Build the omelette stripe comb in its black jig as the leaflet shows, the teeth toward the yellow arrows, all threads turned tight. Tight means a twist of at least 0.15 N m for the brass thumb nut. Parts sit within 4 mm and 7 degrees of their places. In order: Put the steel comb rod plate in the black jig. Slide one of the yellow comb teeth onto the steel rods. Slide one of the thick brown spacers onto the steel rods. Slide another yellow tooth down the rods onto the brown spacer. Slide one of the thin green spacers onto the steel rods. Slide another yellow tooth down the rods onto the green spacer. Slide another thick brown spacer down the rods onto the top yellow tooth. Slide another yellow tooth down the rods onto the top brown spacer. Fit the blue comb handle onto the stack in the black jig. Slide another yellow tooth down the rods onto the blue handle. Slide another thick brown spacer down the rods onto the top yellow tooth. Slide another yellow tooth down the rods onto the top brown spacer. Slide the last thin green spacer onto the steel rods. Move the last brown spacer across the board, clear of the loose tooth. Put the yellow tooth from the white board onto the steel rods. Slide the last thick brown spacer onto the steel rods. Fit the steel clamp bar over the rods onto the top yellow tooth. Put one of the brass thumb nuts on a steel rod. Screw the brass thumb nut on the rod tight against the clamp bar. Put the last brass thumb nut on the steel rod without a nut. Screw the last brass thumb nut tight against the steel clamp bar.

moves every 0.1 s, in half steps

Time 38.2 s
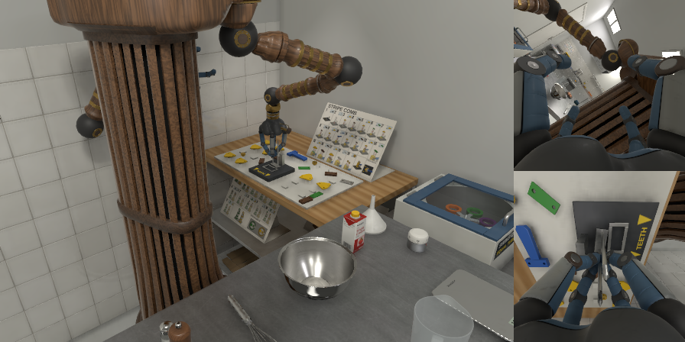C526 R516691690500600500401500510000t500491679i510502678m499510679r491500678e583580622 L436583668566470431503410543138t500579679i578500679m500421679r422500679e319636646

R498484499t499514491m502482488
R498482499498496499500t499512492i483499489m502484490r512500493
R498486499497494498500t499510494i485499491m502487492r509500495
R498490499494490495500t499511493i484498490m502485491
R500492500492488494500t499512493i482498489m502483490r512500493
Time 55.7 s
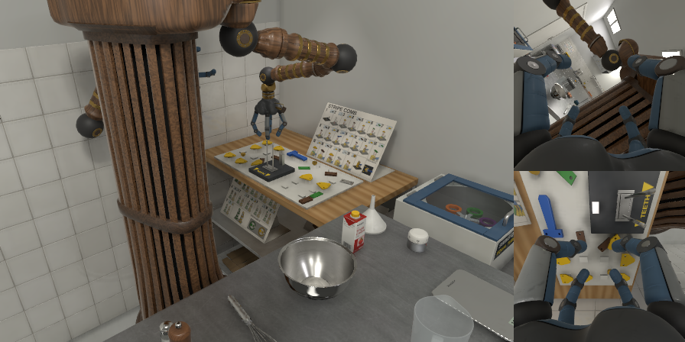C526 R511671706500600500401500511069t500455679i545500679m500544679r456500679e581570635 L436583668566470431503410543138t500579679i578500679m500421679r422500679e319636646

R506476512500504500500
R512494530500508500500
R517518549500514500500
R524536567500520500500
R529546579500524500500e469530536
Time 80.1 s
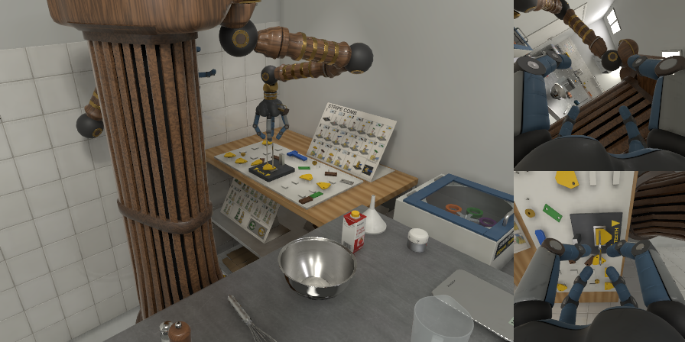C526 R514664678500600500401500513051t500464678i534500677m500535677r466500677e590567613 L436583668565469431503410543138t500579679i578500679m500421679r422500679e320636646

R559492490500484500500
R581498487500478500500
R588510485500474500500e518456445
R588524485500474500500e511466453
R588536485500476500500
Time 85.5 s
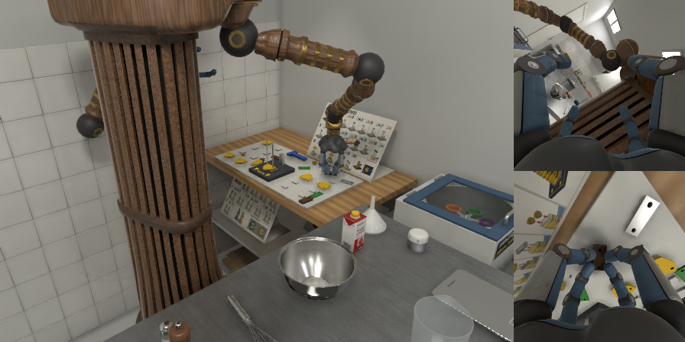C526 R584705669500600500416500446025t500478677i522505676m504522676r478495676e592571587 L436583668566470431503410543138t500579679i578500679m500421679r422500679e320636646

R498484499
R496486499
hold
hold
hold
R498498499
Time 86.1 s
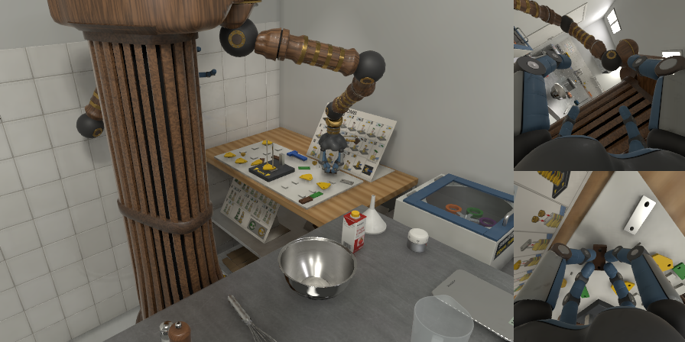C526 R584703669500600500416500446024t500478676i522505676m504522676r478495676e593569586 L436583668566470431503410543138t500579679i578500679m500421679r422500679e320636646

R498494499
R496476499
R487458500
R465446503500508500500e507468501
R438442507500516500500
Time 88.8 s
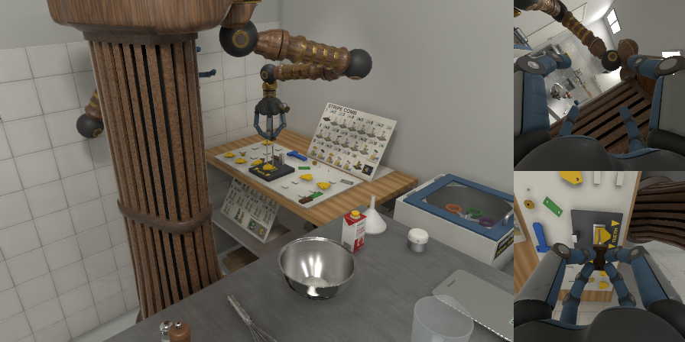C526 R512662678500600500400500505024t500478676i522505676m504522676r478495676e589572612 L436583668566470431503410543138t500579679i578500679m500421679r422500679e320636646

R499508502501500498500
R499510502
R498508499
R500508497
R500508497e500496503
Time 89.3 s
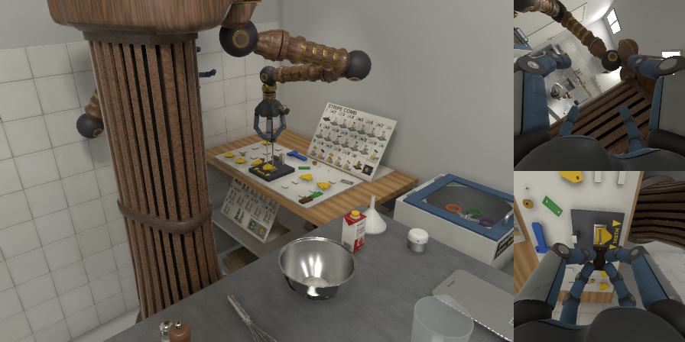C526 R512665679500600500400500505024t500478676i522505676m504522676r478495676e589573612 L436583668566470431503410543138t500579679i578500679m500421679r422500679e320636646

R500508497e500496503
R498508499e499504502
R498508499
R498506499
R498504499
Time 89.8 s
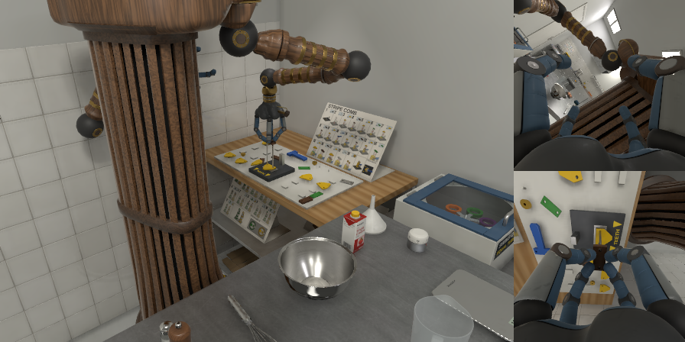C526 R512667679500600500400500505024t500478676i522505676m504522676r478495676e588573613 L436583668566470431503410543138t500579679i578500679m500421679r422500679e320636646

hold
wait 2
R500498497
hold
R501500496
hold
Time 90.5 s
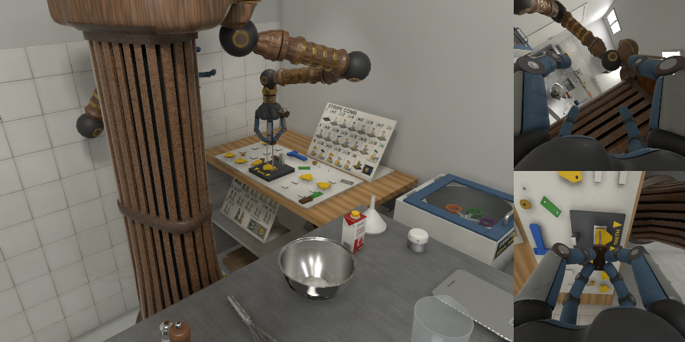C526 R512668679500600500400500505024t500478676i522505676m504522676r478495676e588574612 L436583668566470431503410543138t500579679i578500679m500421679r422500679e320636646

hold
hold
R498514499
R498532499
R500550497
R501562498
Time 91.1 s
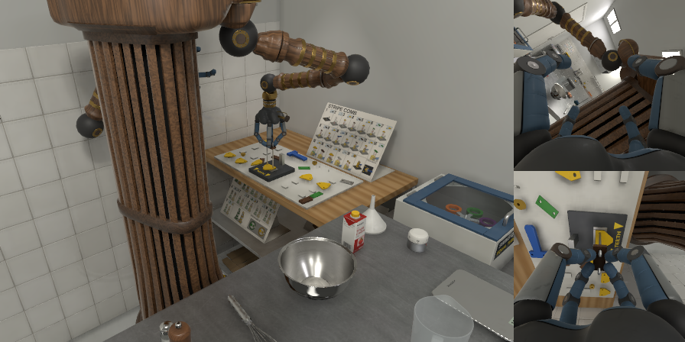C526 R512675679500600500400500505024t500478676i522505676m504522676r478495676e587577612 L436583668566470431503410543138t500579679i578500679m500421679r422500679e320636646

R498566499
R498566499
R498562499500498500500
R498556499
R498540499
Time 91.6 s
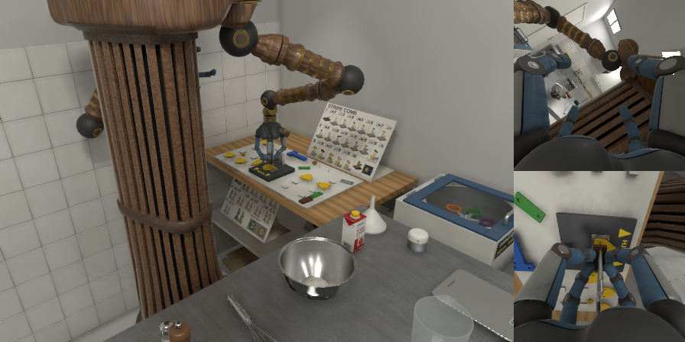C526 R512693679500600499400500504023t500478676i522506676m505521676r478495676e583587613 L436583668566470431503410543138t500579679i578500679m500421679r422500679e320636646

R498524496i489496494m496490495r511504494
R500512497t500501499i496496497m496497498r504504497
R500506497t500491502i508496501m496508502r493504501
Rt500484503i516496503m496517504r484504503
Rt500484503i518496504m496518504r483504503
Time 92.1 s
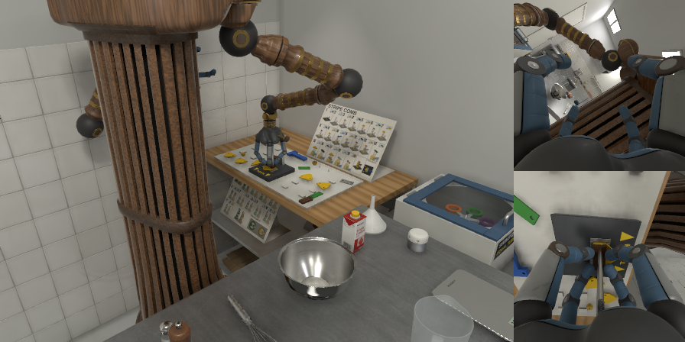C526 R512697679500600500400500504038t500470678i528503677m501527677r472498677e582589612 L436583668566470431503410543138t500579679i578500679m500421679r422500679e320636646

Rt500491501i512497502r488503502
Ri505498501m499505500r495502500
R498496499t500499500i502499500m500502500r498501500
R498480499t500495500i504500500m500504500r496500500
R501460498502502501500m500504500
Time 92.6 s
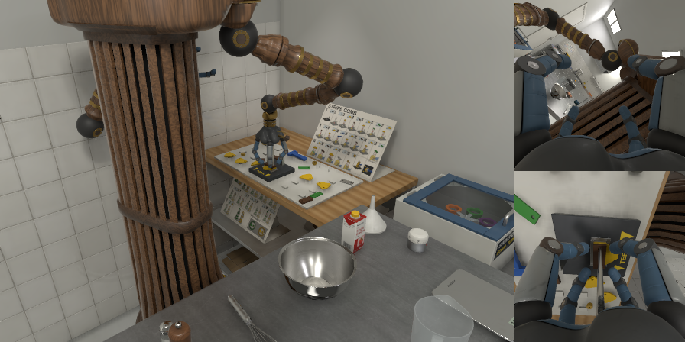C526 R512695679500600500400500504060t500460679i540500679m500540679r460500679e583588612 L436583668566470431503410543138t500579679i578500679m500421679r422500679e320636646

R504436495502504501500
R508416493500506500500t500499500
R508404493498508499500
R511404493498510499500e519448495
R508418493500508500500e518452494
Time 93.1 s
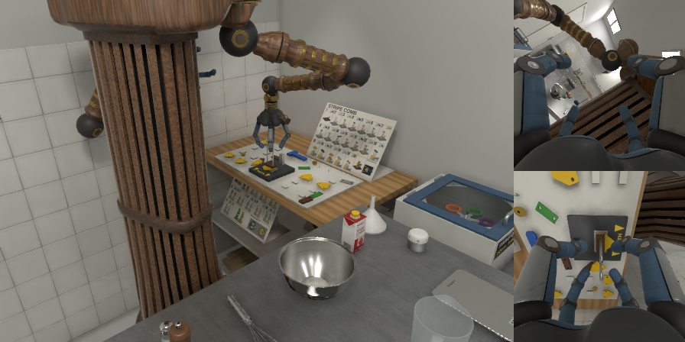C526 R514673678500600501401500511067t500457679i543500679m500543679r457500679e588577609 L436583668566469431503410543138t500579679i578500679m500421679r422500679e319636646

R508436493499508502500
R517460488499516502500
R531482483500528500500
R545496475500542500500
R555500469500552500500
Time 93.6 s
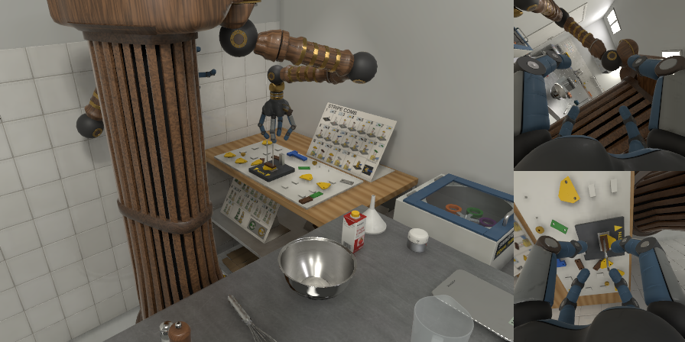C526 R521663674500600501406500533067t500457679i543500679m500543679r457500679e591573599 L436583668566470431503410543138t500579679i578500679m500421679r422500679e320636646

R555504469500552500500
R549512473500546500500
R547530473498544499500
R547550473498546499500
R552564472500550500500
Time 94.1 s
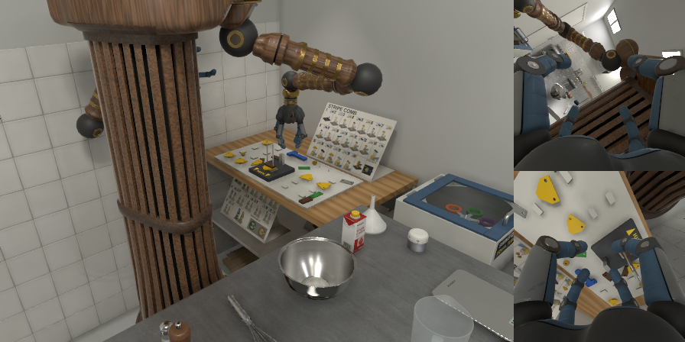C526 R536670666500600500431500572067t500457679i543500679m500543679r457500679e590580579 L436583668566470431503410543138t500579679i578500679m500421679r422500679e320636646

R558570469500554500500
R557570466500554500500
R556570468501552498500
R545570475501544498500e472538458
R532566482501532498500
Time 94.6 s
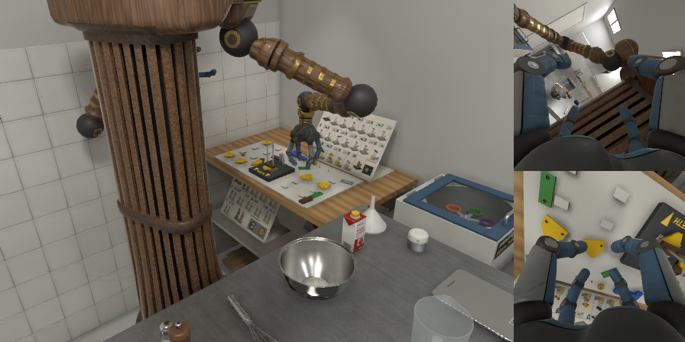C526 R551690658499600501473499596067t500457679i543500679m500543679r457500679e582592562 L436583667566470431503410543138t500579679i578500679m500421679r422500679e320636646

R516550490498516499500
R504530495498506499500
R498516499
R498508499501500498500
hold
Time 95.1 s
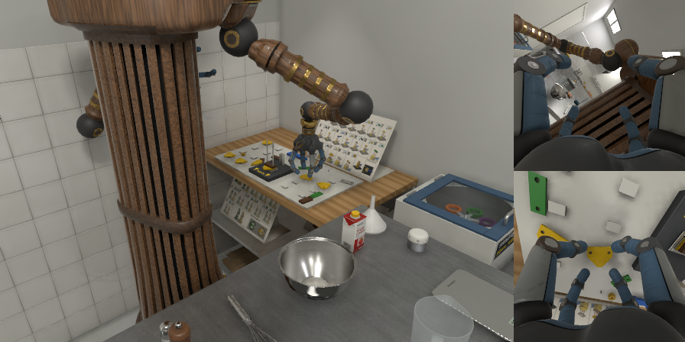C526 R554699657499600500481500598067t500457679i543500679m500543679r457500679e579596561 L436583668566470431503410543138t500579679i578500679m500421679r422500679e320636646

hold
hold
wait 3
R497498500
R496498502
hold
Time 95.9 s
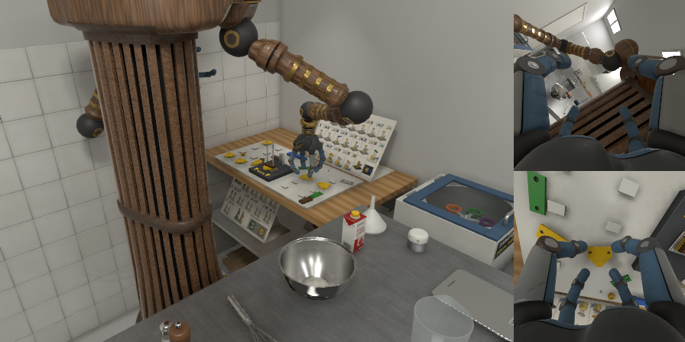C526 R553699657500600500481500598067t500457679i543500679m500543679r457500679e579597561 L436583667566470431503410543138t500579679i578500679m500421679r422500679e320636646

hold
hold
R498514499
R498528499
R496530499
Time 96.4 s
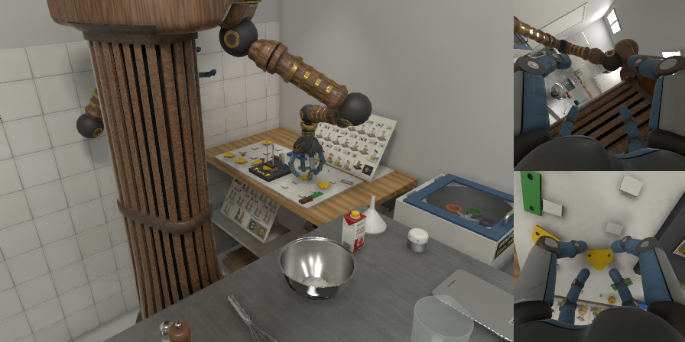C526 R553703657499600500481500598067t500457679i543500679m500543679r457500679e578598562 L436583667566470431503410543138t500579679i578500679m500421679r422500679e320636646

R496524499
R497514500
R497506500t500503500i497500500m500497500r503500500
R498506499t500505500i495500500m500495500r505500500
R498506499t500505500i495500500m500495500r505500500
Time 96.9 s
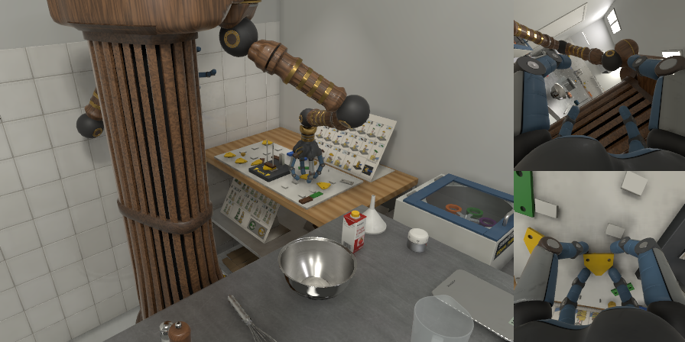C526 R553707658500600500481500598060t500460679i540500679m500540679r460500679e577600563 L436583667566470431503410543138t500579679i578500679m500421679r422500679e320636646

Rt500505500i495500500m500495500r505500500
Rt500505500i495500500m500495500r505500500
Rt500505500i495500500m500495500r505500500
Rt500501500i499500500m500499500r501500500
Rt500503498i494500497m500493497r506500497
Rt500507497i490500496m500488495r512500495
Rt500510495i487501494m500485493r515500493
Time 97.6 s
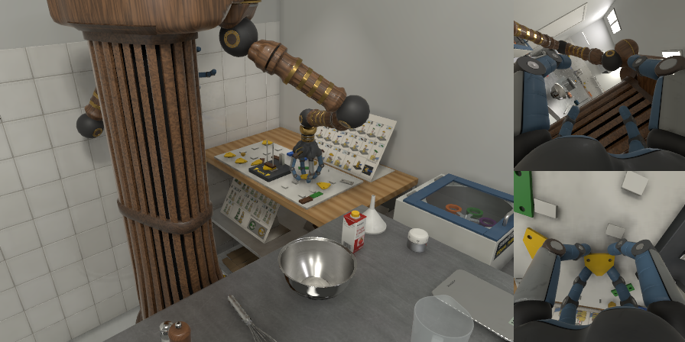C526 R553707658500600500481500598051t500465679i535499678m500536679r464500679e577600563 L436583668566470431503410543138t500579679i578500679m500421679r422500679e320636646

R498494499t500509496m500486494r514500494
R498486499i490503496
R498482499t500506498i493504498m499487495
R498482499i493505498
R498482499i493506497m498486494r514499494
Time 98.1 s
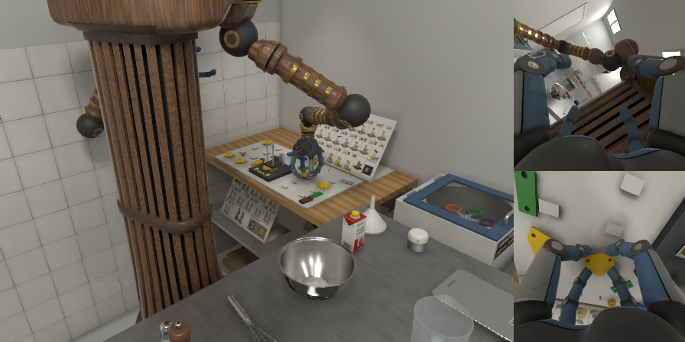C526 R553704658500600500481500598049t500467678i532498678m501535679r464501679e578599562 L436583667566470431503410543138t500579679i578500679m500421679r422500679e320636646

R498484499
hold
hold
hold
R497478500498498499500t500507497i496504499m497486495
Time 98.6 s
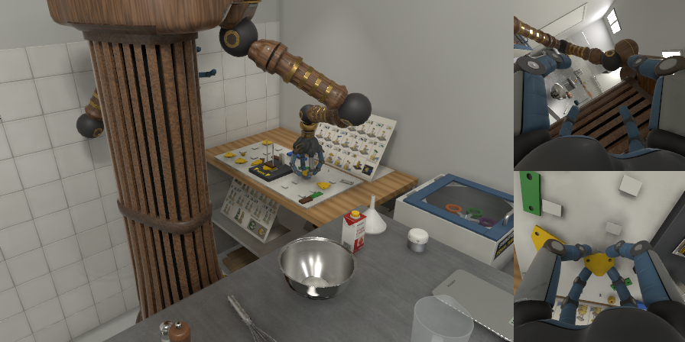C526 R553702658500600500481500598049t500466678i530499677m500535678r464500678e578598562 L436583668566470431503410543138t500579679i578500679m500421679r422500679e320636646

R493456502498492499500
R482448506500476500500
R474448510500458500500
R469450514500444500500
R465454516500436500500
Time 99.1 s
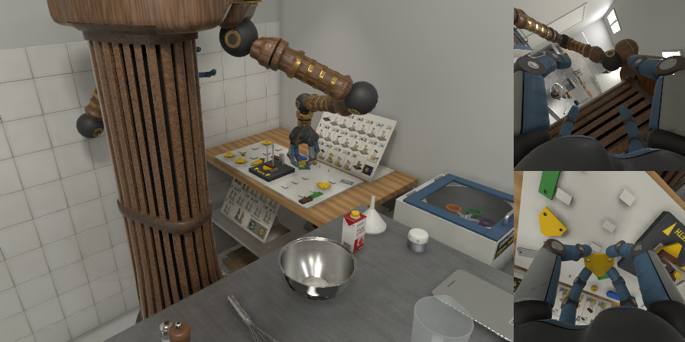C526 R549689660500600500453500588049t500467678i530500677m500535679r464500678e584589567 L436583667566470431503410543138t500579679i578500679m500421679r422500679e320636646

R464454517500434500500
R464454517500434500500m496486493e530440556
R465456516500434500500
R465456516499434502500
R465454516499436502500i497504499m497486494
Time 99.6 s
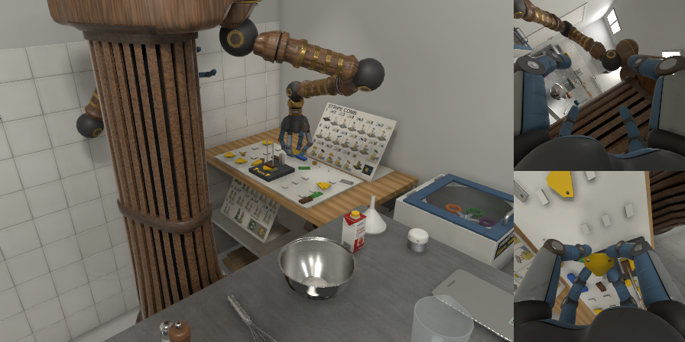C526 R539677665500600500409500542048t500467678i530500677m499535678r464499678e592573582 L436583668566470431503410543138t500579679i578500679m500421679r422500679e320636646

R464454517500436500500
R464460517500434500500
R463464514499434502500
R463466514499436502500
R464470517500436500500
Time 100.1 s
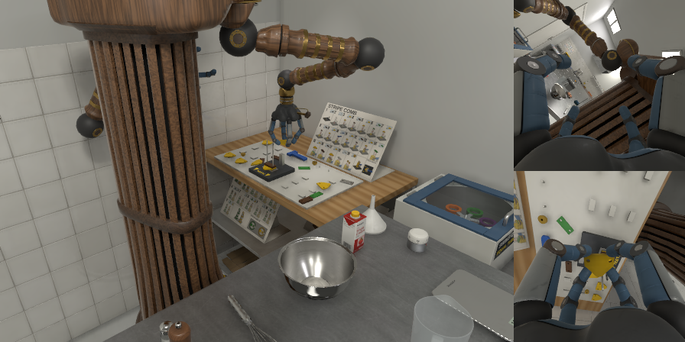C526 R529666670500600500402500480049t500467678i531500678m499536678r464500679e594559598 L436583668566469431503410543138t500579679i578500679m500421679r422500679e320636646

R465478516500434500500t499506498r515501494
R463484514500434500500e493458563
R465490516500434500500e491462564
R465494516499434502500
R465496516499436502500
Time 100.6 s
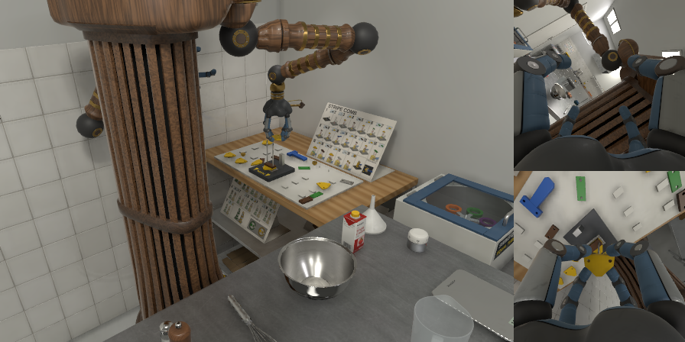C526 R520663674500600500434500425049t500467678i532499678m498536678r464500679e592549615 L436583668566469431503410543138t500579679i578500679m500421679r422500679e320636646

R465496516500436500500
R466500514500440500500
R470502512500446500500
R480508510500460500500
R488514503502476501500t499505497i496506498
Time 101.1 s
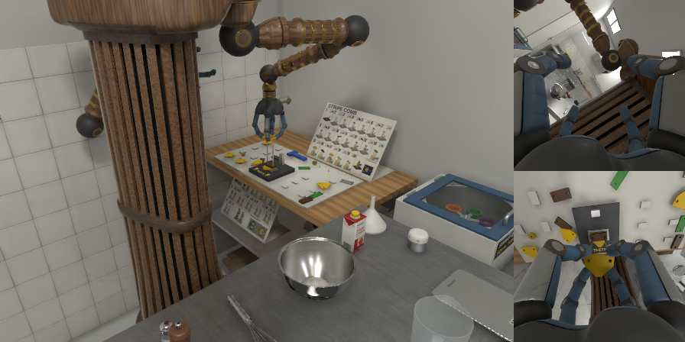C526 R512664679501600499481500402049t500467678i532499678m498536678r464500679e588544629 L436583668565469431503410543138t500579679i578500679m500421679r422500679e319636646

R493514499502490501500
R498508499
R500502497500500500500
R500500497
Rt499505498r515502493
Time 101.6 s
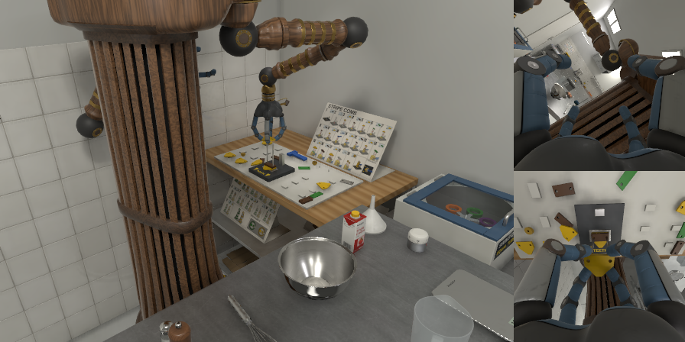C526 R511666679501600500486500401049t500467677i532499678m498536678r464500679e587546630 L436583668566470431503410543138t500579679i578500679m500421679r422500679e319636646

hold
hold
hold
hold
R501500496
hold
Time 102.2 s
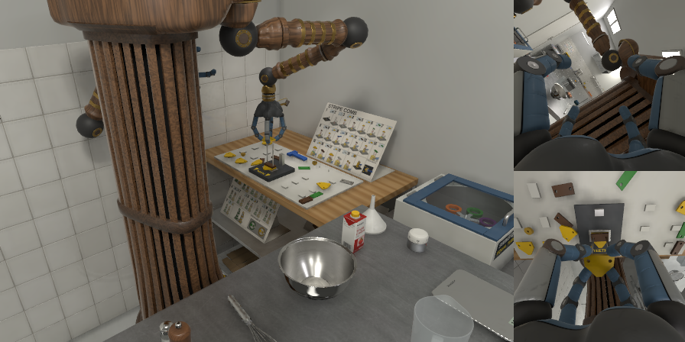C526 R511666679501600500486500401049t500467678i532499678m499536678r464500678e587546629 L436583668566470431503410543138t500579679i578500679m500421679r422500679e319636646

hold
R498498499
hold
R500498497500496500500
R501500493499492502500
R501502493500494503500
R501506496
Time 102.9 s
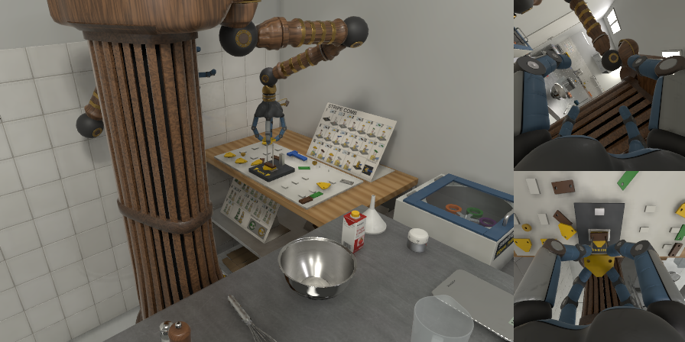C526 R511666678500600500490500401049t500467678i532499678m499536678r464500678e588546629 L436583668566470431503410543138t500579679i578500679m500421679r422500679e319636646

R500508497
R498508499t499504499r515502494
R498510499
R498510499
R500510497
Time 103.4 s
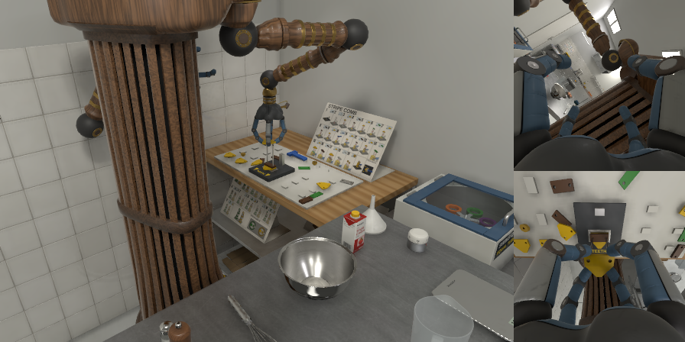C526 R511669678499600500490500401050t500467678i532499678m499536678r464500678e588548629 L436583668566470431503410543138t500579679i578500679m500421679r422500679e319636646

R500510497
R500508497
hold
hold
hold
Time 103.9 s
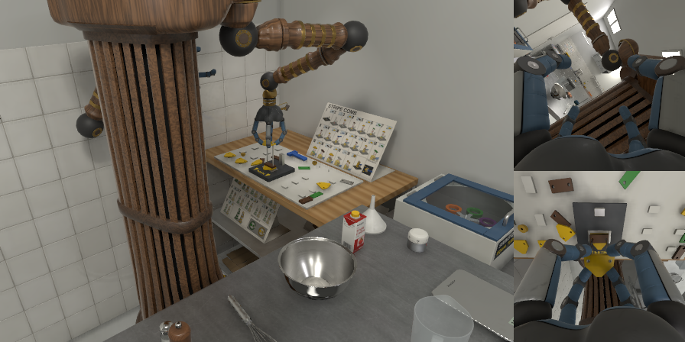C526 R511671678499600500490500401050t500467678i532499678m499536678r464500678e587549629 L436583668566470431503410543138t500579679i578500679m500421679r422500679e319636646

R498518499
R498540499501498498500
R500558497
R500568497
R498572499
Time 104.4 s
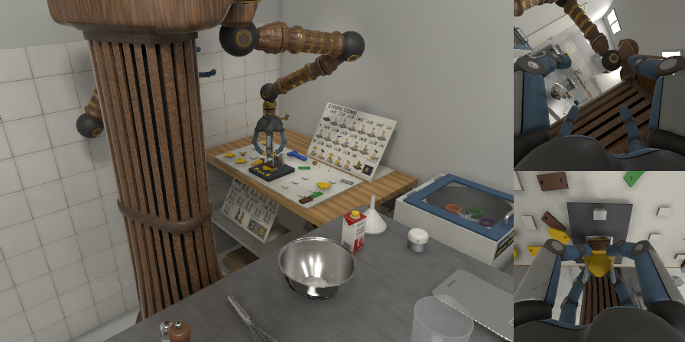C526 R512685678500600500491500400050t500467678i532499678m499536678r464500678e586558630 L436583668566470431503410543138t500579679i578500679m500421679r422500679e319636646

R500568497501500498500
R500552497
R500534497t499503499i497504499m499489496r512502496
R500518497t500501500i499501500m500496499r504501499
R500508497500500500500t500499500i501500500m500501500r499500500
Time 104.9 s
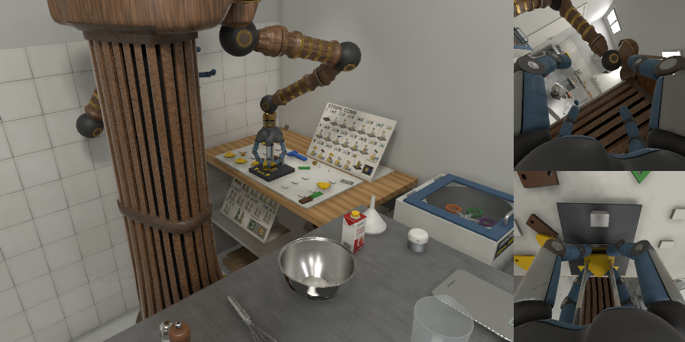C526 R512697678500600500491500400051t500466678i533499678m499537679r463500679e583568631 L436583668566470431503410543138t500579679i578500679m500421679r422500679e319636646

R498502499t500499500i501500500m500501500
Rt500498500i502501500m500502500r499500500
Rt500497500i503501500r498500500
Rt500493500i508501500m500505499r494500499
Rt500493500i508501500r494500499
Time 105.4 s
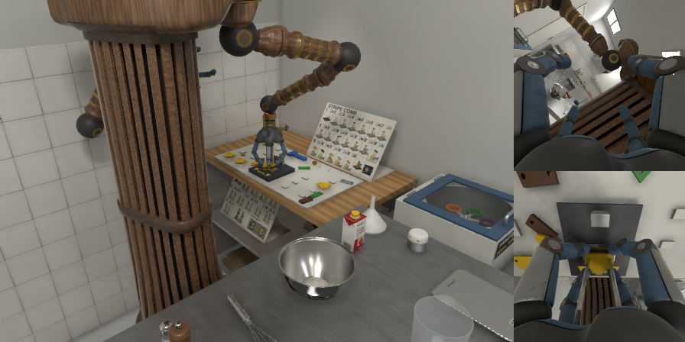C526 R512697678500600500491500400060t500461678i538499678m499540678r458500678e583568631 L436583668566470431503410543138t500579679i578500679m500421679r422500679e319636646

Ri506501501m501504500r497500500
R500496497t500503501i498500501m501498501r502500501
R500480497i497500501
R500460497i495500500m500495500r504500500
R498434499t500503500m500496500r505500500
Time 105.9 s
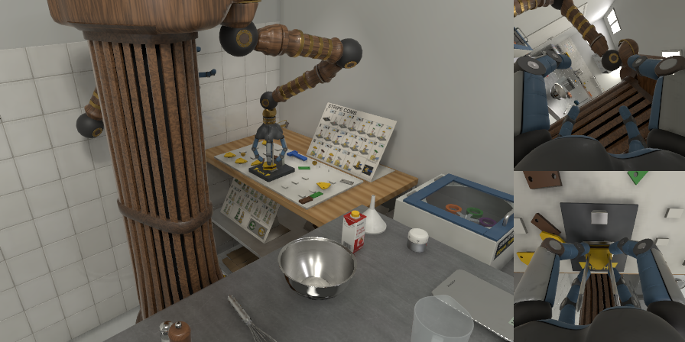C526 R512691678500600500491500400057t500462679i538500679m500539679r459500679e584565631 L436583668566469431503410543138t500579679i578500679m500421679r422500679e319636646

R498414499t500504499i496500499m500496499r504500499
R500404497t500507497i492500497m500492497r508500497
R500404497t500499500i501500500m500499500r501500500
R500416500t500498501i502500501
R503436500498502499500
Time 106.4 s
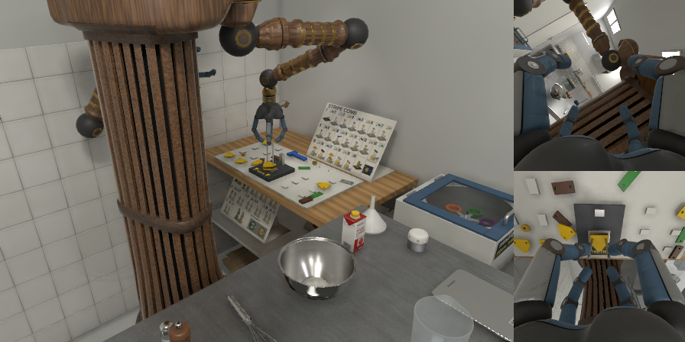C526 R512666678501600500491501400052t500464679i536500678m500535679r464500678e588547629 L436583668566469431503410543138t500579679i578500679m500421679r422500679e319636646

R519462502500508500500
R539484508499516502500e511480476
R560502511499524502500e513490467
R574516515500530500500e514502460
R576538517500530500500e514524460
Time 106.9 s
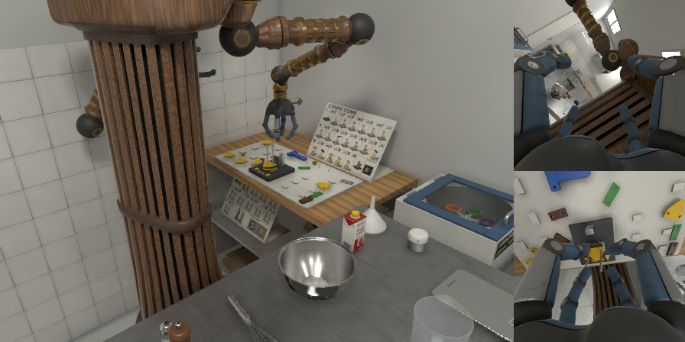C526 R526666681500600500470500404053t500464679i536500679m500536679r463500679e591542621 L436583668566470431503410543138t500579679i578500679m500421679r422500679e319636646

R574558515500530500500e509538469
R572566516501530498500
R572568516501528498500
R570568514503528500500
R569566513503528500500
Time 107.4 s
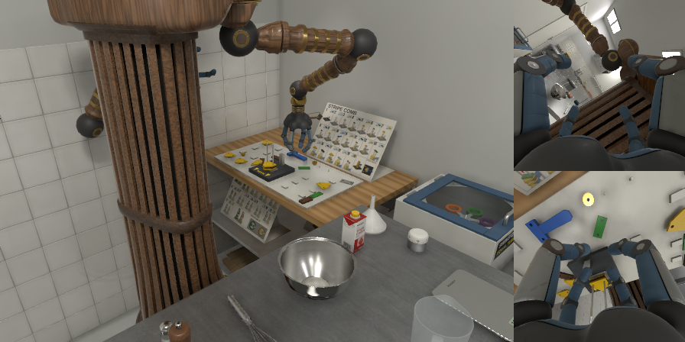C526 R545683686500600499448499415053t500464679i536500679m500536679r463500679e592554613 L436583668566470431503410543138t500579679i578500679m500421679r422500679e319636646

R555566510501524498500
R539566508501518498500
R522552505e492534507
R507534501501502498500
R500516500
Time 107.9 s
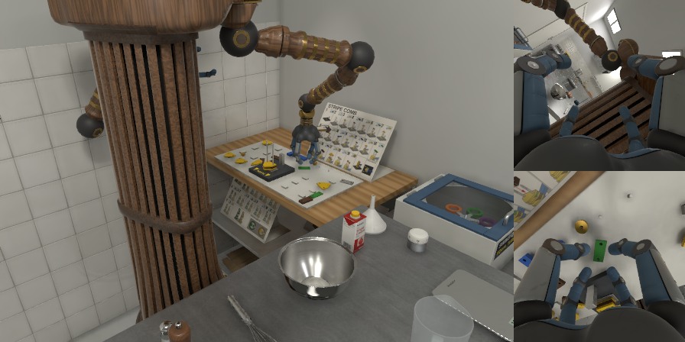C526 R555699688500600499436499423053t500464679i536500679m500536679r463500679e590565613 L436583668566470431503410543138t500579679i578500679m500421679r422500679e319636646

R497506500
R497502498501500498500
hold
hold
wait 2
R497498500
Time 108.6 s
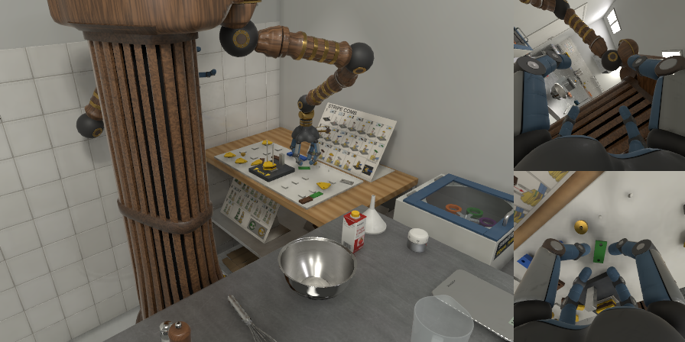C526 R555700688500600500436500423053t500464679i536500679m500536679r463500679e590566613 L436583668566470431503410543138t500579679i578500679m500421679r422500679e319636646

hold
hold
hold
R498514499
R497530500
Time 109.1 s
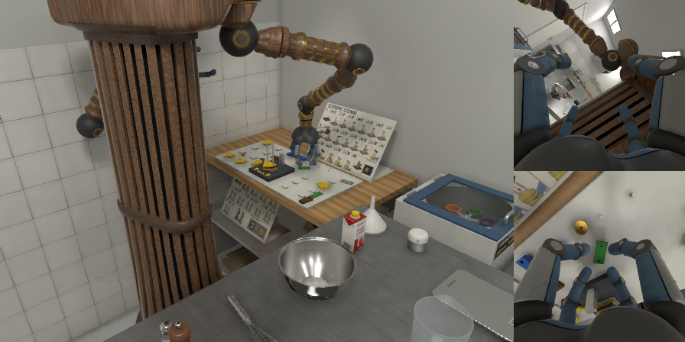C526 R554702688500600500436500423053t500464679i536500679m500536679r463500679e590567613 L436583668566470431503410543138t500579679i578500679m500421679r422500679e319636646

R496532499500502500500
R498526499t500504500i497500500m500497500r502500500
R498518499t500506500i495500500m500495500r504500500
R498508499t500506500
Rt500506500i495500500m500495500r504500500
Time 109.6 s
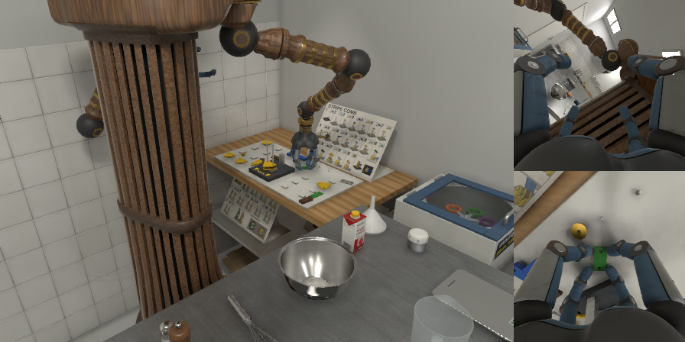C526 R554707689500600500436500424044t500468680i532500679m500532679r466500679e588572614 L436583668566470431503410543138t500579679i578500679m500421679r422500679e319636646

R497502495t500506499i495500500m500495500r504500500
Rt500507499i495500500m500495500r504500500
Rt500507499i495500500m500495500r505500500
R498502499t500503500i495500500m500495500r505500500
Rt500499500i494501500m501494500r505500500
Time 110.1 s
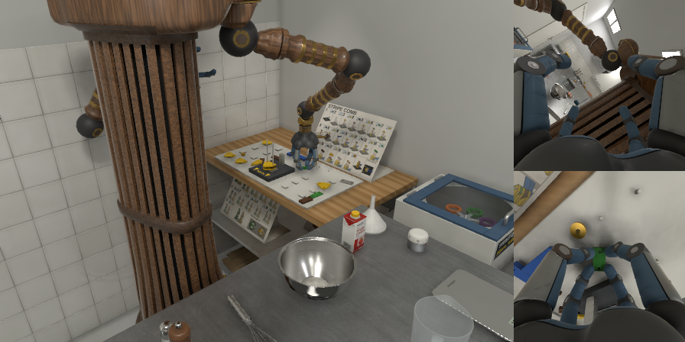C526 R554707688500600500436500424032t500475679i528500680m499527680r472500679e588572614 L436583667566470431503410543138t500579679i578500679m500421679r422500679e320636646

Ri493501499m501497499r505500500
Ri492500499m500500499r506500500
Ri492500498r501500499
Ri491500498
Ri490500498
hold
Ri490500498
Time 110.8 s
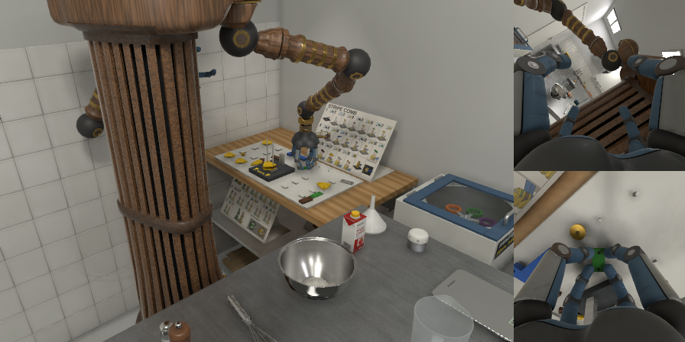C526 R555707688501600499435500424033t500473679i524500681m500526679r472500679e588571615 L436583667566470431503410543138t500579679i578500679m500421679r422500679e320636646

R498498499500500500500i490500497
Ri489500497
Rt500501500i495499498m500499500
Rt500504498i493499496m500495498r506500497
R498498499500500500500
